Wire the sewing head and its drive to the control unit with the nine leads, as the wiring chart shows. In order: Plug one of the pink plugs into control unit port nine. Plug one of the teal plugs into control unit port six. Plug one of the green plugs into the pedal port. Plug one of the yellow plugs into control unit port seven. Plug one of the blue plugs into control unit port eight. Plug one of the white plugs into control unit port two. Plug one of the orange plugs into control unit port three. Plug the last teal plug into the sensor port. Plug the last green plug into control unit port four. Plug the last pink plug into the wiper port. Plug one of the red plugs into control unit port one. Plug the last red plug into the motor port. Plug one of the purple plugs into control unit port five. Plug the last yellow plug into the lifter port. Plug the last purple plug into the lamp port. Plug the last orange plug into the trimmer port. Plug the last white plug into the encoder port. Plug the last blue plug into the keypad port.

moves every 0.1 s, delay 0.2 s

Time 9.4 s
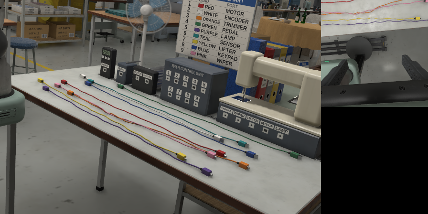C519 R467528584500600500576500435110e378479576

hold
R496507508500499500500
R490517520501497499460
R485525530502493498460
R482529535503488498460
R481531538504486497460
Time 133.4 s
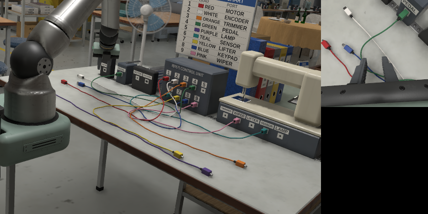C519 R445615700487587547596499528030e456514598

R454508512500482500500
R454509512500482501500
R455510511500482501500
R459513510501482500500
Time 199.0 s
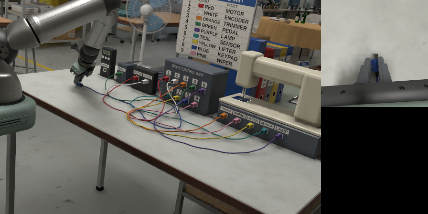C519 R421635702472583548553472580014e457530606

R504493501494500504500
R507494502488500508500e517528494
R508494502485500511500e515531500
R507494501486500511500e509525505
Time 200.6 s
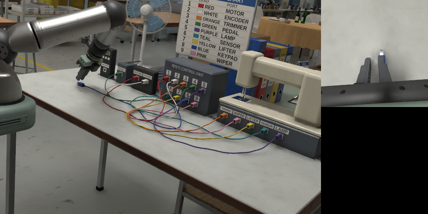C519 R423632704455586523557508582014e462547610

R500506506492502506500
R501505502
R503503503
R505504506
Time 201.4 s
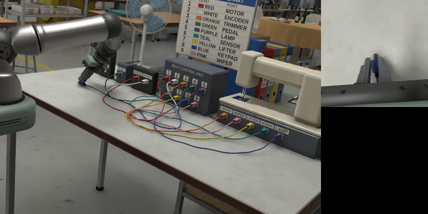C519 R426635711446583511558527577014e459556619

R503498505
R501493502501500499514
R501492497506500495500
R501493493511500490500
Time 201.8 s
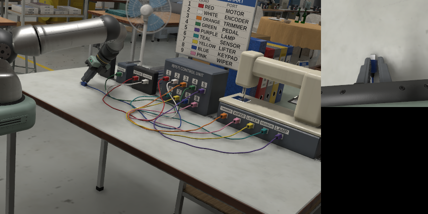C519 R428634714446584511558527577023e458556621

R500493492514500488500
R499494493513500489500e506477476
R500496495508500494500e504488485
hold
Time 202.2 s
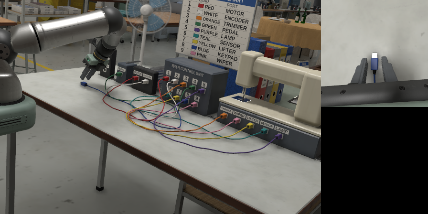C519 R428631711458587526560505580028e461545611

hold
hold
R501505500500507500500
R501512501500512500500
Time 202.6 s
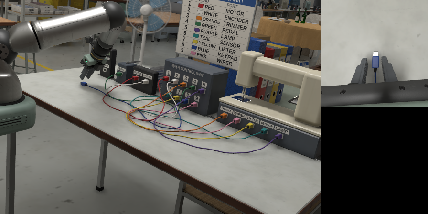C519 R428631710460587530560500580028e462544610

R501516501500508500500
R500517500500503500494
R500512499
R500505500
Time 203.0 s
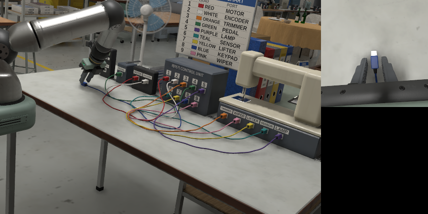C519 R428637710464587535569500572022e461544611

hold
hold
R500500500500500500478
hold
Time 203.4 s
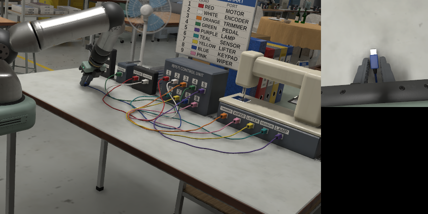C519 R428638710464587535569500572022e461545611

hold
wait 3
R500489500500503500500
R500479501500507500500
R501478503500512500500
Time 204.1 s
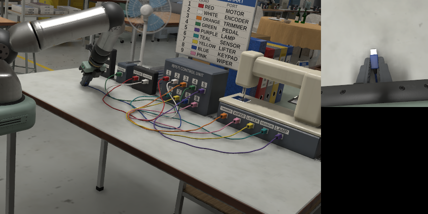C519 R429637710465587536571500571015e461543611

R502481505500516500500
R502483508500517500500
R502485511500518500500
R503489514500518500500
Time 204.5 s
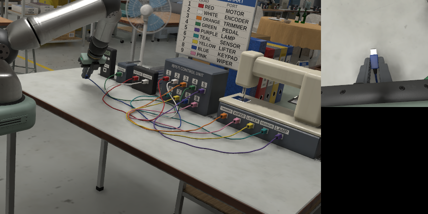C519 R429628713474587542585500553015e454531611

R503490516500518500500
R503493518500518500500
R503495518500518499500
R503496518500518499500
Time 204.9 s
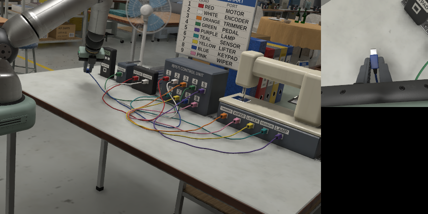C519 R430623720486587548596500528015e443521617

R503497518500518500500
R504499518500518500500
R504499519500518500500
R503499518500518499500
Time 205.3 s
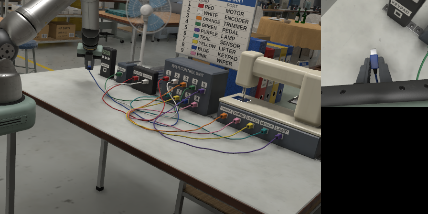C519 R431622728500587550600500500015e429517626

R504501517500518499500
R504502518500518499500
R505503517500518500500e475510520
R505503517500518500500
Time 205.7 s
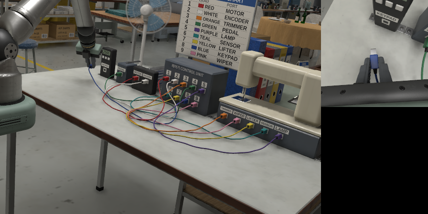C519 R433623736514587548596500473015e414518636

R507506515500518500500
R507508515500518499500
R508510513500517499500
R509513512500513500500
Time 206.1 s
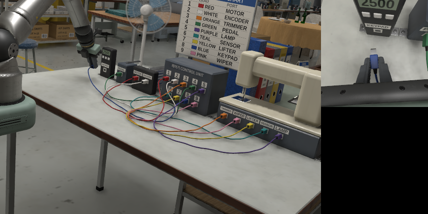C519 R435626744528587541583500444015e404525644

R510515511500509500500
R507510506
R501503502
hold
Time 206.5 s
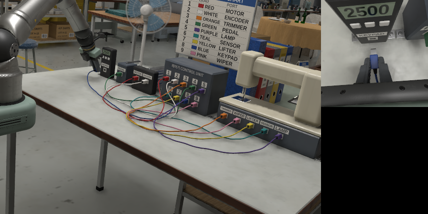C519 R438630748532587538576500435015e401534649

R500500500500500500500
R501500501
R505500505
R509501510
R509501510
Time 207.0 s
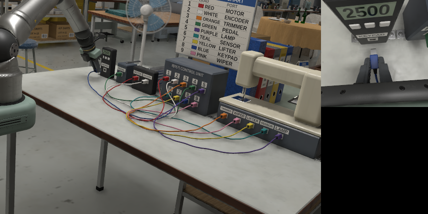C519 R439630749533587538576500435015e402535649

R508500508
R507500507
R507500508
R508500509
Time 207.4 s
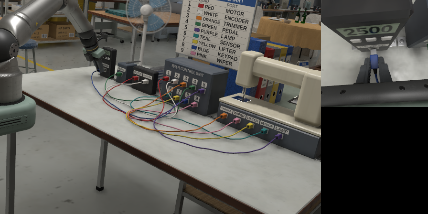C519 R442630753532587538576500435015e405541651

R507501508
R507501508
hold
R505501506
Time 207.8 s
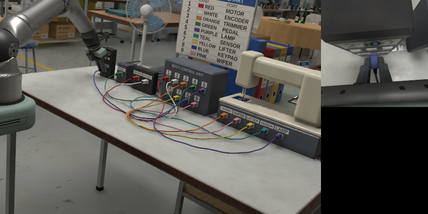C519 R444630754532587537576499435015e406544652

hold
hold
R502500502501500499500
R499500499500500500500
hold
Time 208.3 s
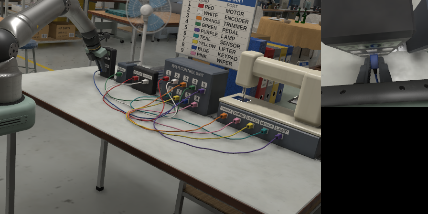C519 R444630754532587537576499435015e406544652

R499500498
hold
hold
R500500500500500500500
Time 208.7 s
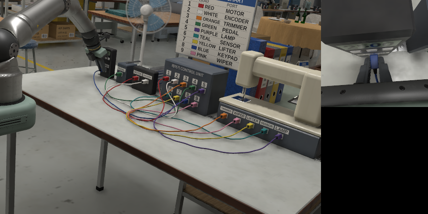C519 R444630754532587537576500435015e406543652

hold
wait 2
R500500500500500500515
hold
hold
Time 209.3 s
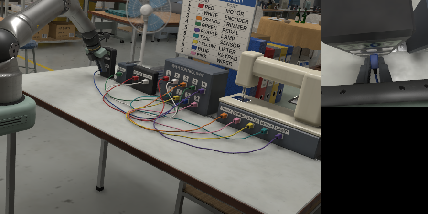C519 R444630754532587537576500435030e406543652

hold
R498496497
R493485492
R488474488499500500530
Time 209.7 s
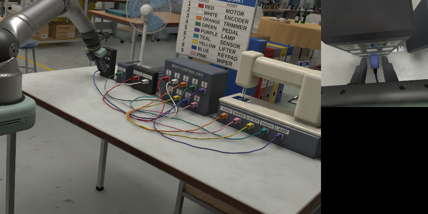C519 R443630754532587537576500435030e405542651

R485468484
R482467481
R480467479
R480468479
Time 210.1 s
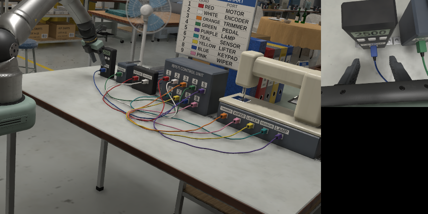C519 R437617747532587537576499435060e401527645

R480469479
R480471479
R483475481
R487481486
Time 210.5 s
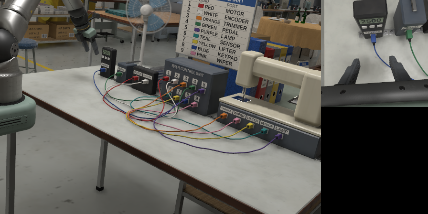C519 R428601736532587537576499435060e395511635

R494491493
hold
hold
hold
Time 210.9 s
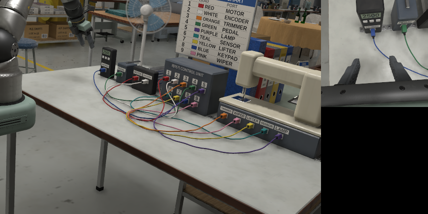C519 R426598733532587536576499435060e393507631

hold
hold
hold
hold
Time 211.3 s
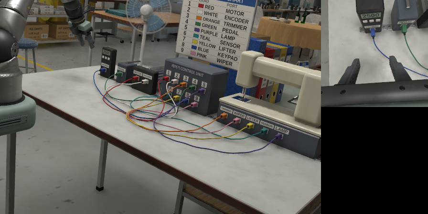C519 R426598733532587536576499435060e393507631

hold
hold
hold
hold
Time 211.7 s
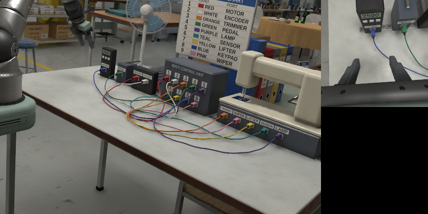C519 R426598733532587536576499435060e393507631

done
